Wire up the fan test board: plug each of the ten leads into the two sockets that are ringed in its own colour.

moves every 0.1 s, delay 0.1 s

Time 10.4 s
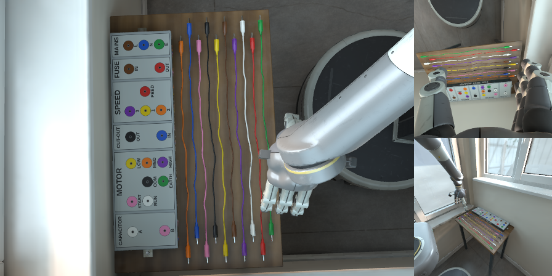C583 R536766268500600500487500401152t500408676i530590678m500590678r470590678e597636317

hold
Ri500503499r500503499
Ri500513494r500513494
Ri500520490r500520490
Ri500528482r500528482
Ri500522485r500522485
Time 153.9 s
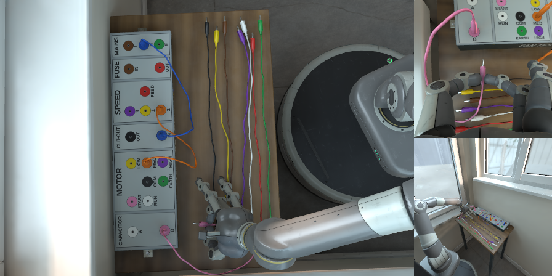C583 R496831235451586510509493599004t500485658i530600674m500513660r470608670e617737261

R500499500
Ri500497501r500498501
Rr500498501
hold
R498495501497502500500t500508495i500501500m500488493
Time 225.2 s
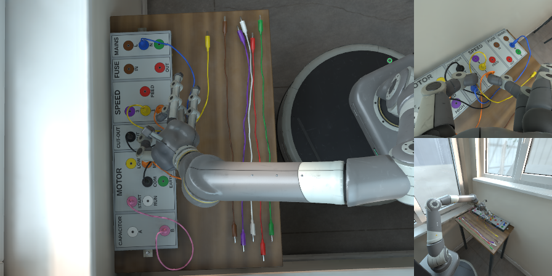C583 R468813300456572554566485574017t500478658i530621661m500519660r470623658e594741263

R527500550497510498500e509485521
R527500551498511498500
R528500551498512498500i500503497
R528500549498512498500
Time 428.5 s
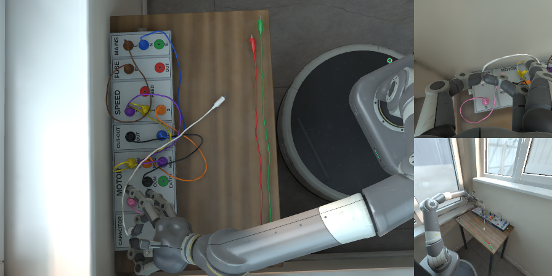C583 R453801231425565512515500599004t500485659i530598675m500512661r470598674e598745256

R495533502503500502500
R500533500
R501530501t500518488i500498501m500473481r500497502
R500526502t500514490i500495502m500477485r500494503
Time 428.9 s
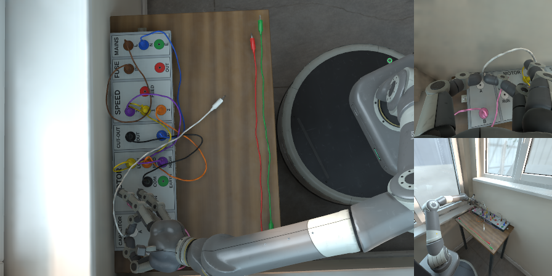C583 R450817231422561515514494599003t500485659i530595676m500512661r470596675e596753248

R500521501t500511493i500494503m500482490r500493503
R500515500t500510494i500497501m500484491r500497501
R500507500i500501500m500484490r500501500
hold
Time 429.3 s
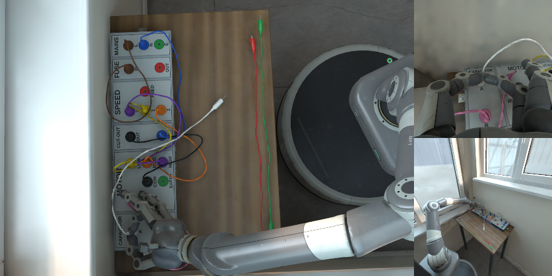C583 R450824231422561515514494599003t500485659i530590678m500512661r470590678e595755246

Ri500503499r500503499
hold
hold
R501501500499500502500
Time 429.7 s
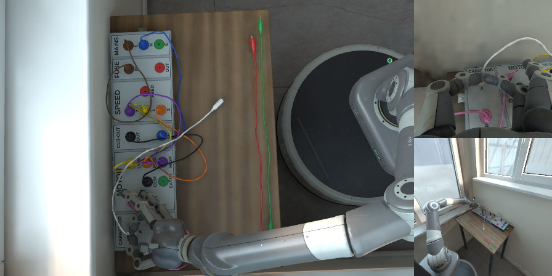C583 R450825231422561515514494599003t500485659i530593677m500512661r470593677e595755246

R502502499498500504500
R502503499
R500503500
R499503501500500501500
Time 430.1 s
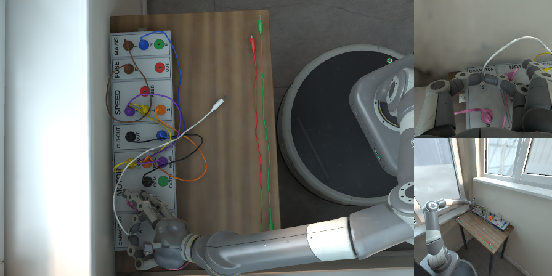C583 R450826231420559514515496599003t500485659i530593677m500512661r470594677e597756244

R500503500
R501503500502500500500
R500503500503500499500
R500503500504500499500t500512493i500502499m500482489r500501499
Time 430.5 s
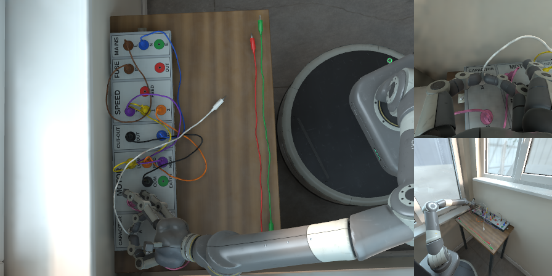C583 R450827231420558515514495599003t500485659i530593677m500512661r470594677e598757243

R500504500504500499500t500513492m500479487
R500504501503500500500t500515490m500477484
R500503501502500500500t500517489m500474482
R500502501t500519487m500472479
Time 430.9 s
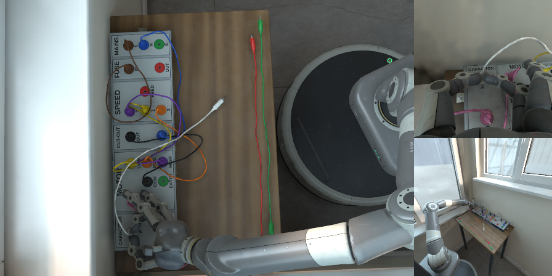C583 R450828231420558517514490598003t500485659i530594676m500512662r470594676e597759241

Rt500520486m500469477
hold
hold
R500500500500500500500
hold
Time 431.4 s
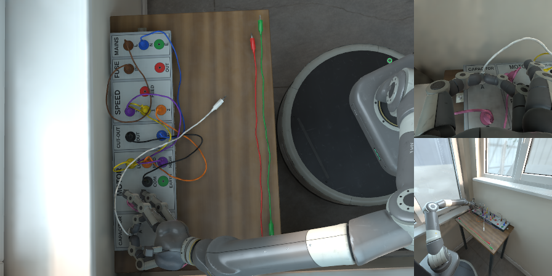C583 R450828231420557518514489598003t500485659i530595676m500512662r470595676e597759241

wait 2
Rt500519487i500501499m500471478r500501500
Rt500512491i500512494m500481486r500512494
Rt500502496i500521489m500497495r500520489
Rt500497498i500524486m500505498
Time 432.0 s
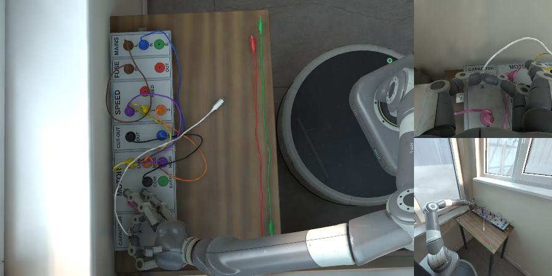C583 R450828231420557518514489598004t500485659i530605671m500512661r470605671e597759241

Rt500496499i500517488m500506499r500516489
Rt500496500m500506500r500515488
Ri500506494m500503500
Rt500499500m500501500r500515488
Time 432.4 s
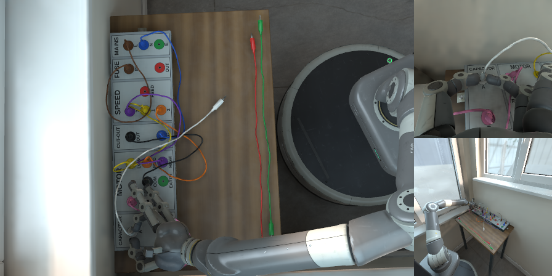C583 R450828230420557517514490598013t500481658i530622659m500518660r470614666e597759241

R499499504501500498500m500499500r500512490
R497499506502498493500r500513489
R495497507503496489500r500514488
R493494508503494487500r500518483
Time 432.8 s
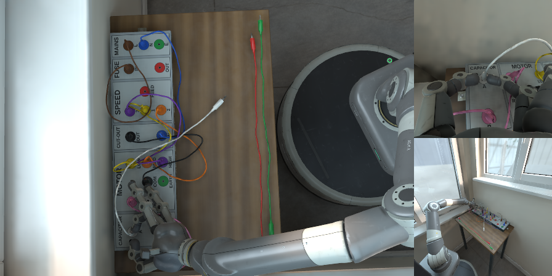C583 R450828230424563517512488599013t500481657i530624657m500517660r470615665e595758243

R493494508502494489500r500520482
Rr500518483
R496497509502497498500r500519482
Rm500499500r500516483
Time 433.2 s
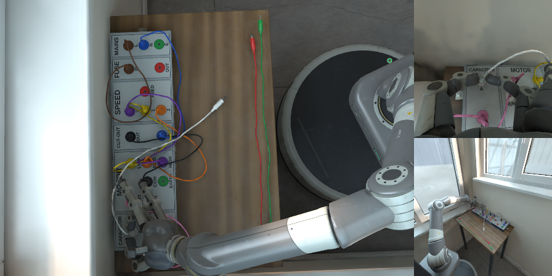C583 R448827231431571514505485599013t500481657i530624657m500517660r470621660e587754251

Rr500517483
Rr500517482
Rt500502500r500512488
Rt500505500r500504496
